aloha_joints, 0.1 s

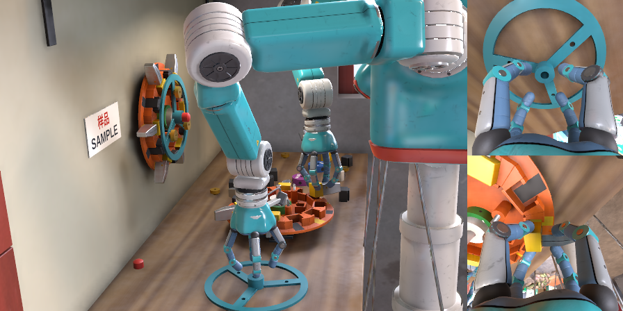R joints 82 43 -115 131 60 -50 -54, 243 -145 98, -8 13 -99, -97 23 11, 35, tips 0 -29 123, 21 0 123, 0 19 123, -28 0 123. L joints 87 40 -126 113 -112 40 -65, 335 198 50, -1 -1 -100, -96 -29 1, 50, tips 0 32 123, 32 0 124, 0 -31 123, -31 0 123. Torso joints 577. Base. Camera 98 1233 592, 24 -93 -29, -97 -24 -5
[1.522, 0.694, -2.202, 1.966, -1.948, 0.693, -1.136, 0.40, 0.000, 0.032, 0.123, 0.032, 0.000, 0.124, 0.000, -0.031, 0.123, -0.031, 0.000, 0.123, 1.436, 0.748, -2.003, 2.282, 1.051, -0.864, -0.948, 0.27, 0.000, -0.029, 0.123, 0.021, 0.000, 0.123, 0.000, 0.019, 0.123, -0.028, 0.000, 0.123, 0.577, 0.000, 0.000, 0.000]

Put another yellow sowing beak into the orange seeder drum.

[1.522, 0.693, -2.201, 1.966, -1.948, 0.693, -1.135, 0.40, 0.000, 0.032, 0.123, 0.032, 0.000, 0.124, 0.000, -0.031, 0.123, -0.032, 0.000, 0.123, 1.431, 0.750, -2.011, 2.271, 1.049, -0.859, -0.958, 0.16, 0.000, -0.018, 0.119, 0.006, 0.000, 0.116, 0.000, 0.005, 0.116, -0.013, 0.000, 0.117, 0.577, 0.000, 0.000, 0.000]
